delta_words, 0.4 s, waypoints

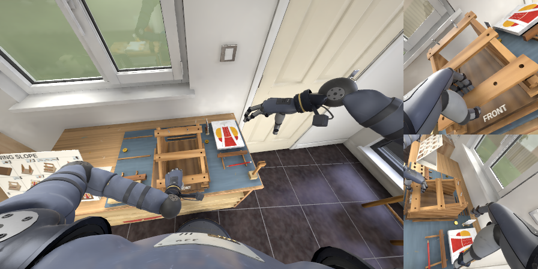R 227 387 348, -12 99 6, -87 -14 47, 96, tips 15 -12 123, 24 106 124, 7 107 125, -10 40 66, -22 39 60. L -108 673 233, -3 98 21, 12 22 -97, 35, tips 15 -21 124, 21 -71 125, 4 -71 125, -12 -71 122, -27 -70 109. Base. Head 6 52. Camera 1559, 0 79 61, 100 0 0

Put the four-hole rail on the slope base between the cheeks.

R right 0t500500500i500500500m500500500r500500500l500500500 L down 8 tipaway 11 tipleft 1 close 15t501475493i500509498m500504498r500503499l500499500 B500500500
